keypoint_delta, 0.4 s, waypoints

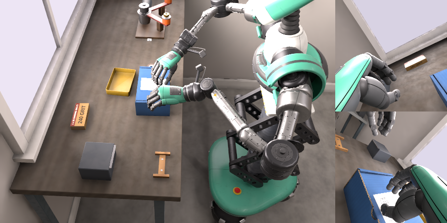R -12 948 1010, -29 90 -32, -60 -43 -67, 30, tips 15 25 124, 21 70 125, 4 69 125, -13 70 121, -27 72 109. L -37 878 826, -50 85 16, 87 49 7, 18, tips 15 -30 124, 21 -63 125, 4 -63 125, -13 -64 121, -27 -66 109. Base. Camera 1905, 1 75 66, 100 -1 0

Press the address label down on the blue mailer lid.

R503474505527518528476483474t501472499i500516500m500517500r500516500l500515500 L500500500525515503474486498t500517500i500483500m500484500r501486501l500484500
